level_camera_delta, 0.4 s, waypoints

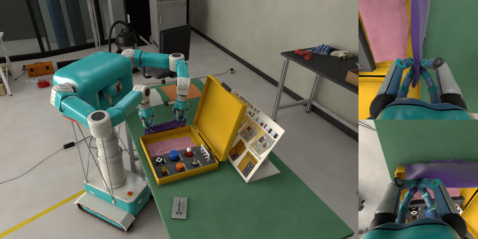R -169 845 1197, 12 99 2, 90 -10 -42, 2, tips 0 -9 120, 4 0 118, 0 7 120, -11 0 121. L -5 844 1259, -10 99 -6, -91 -7 41, 4, tips 0 10 121, 8 0 120, 0 -8 121, -8 0 120. Base. Camera 952, 0 56 83, 100 1 0

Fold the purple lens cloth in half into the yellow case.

R510516473498500500498t500511494i488500492m500483489r520500488 L510516475498500499496t500489494i482500488m500519488r518500488 B500500500
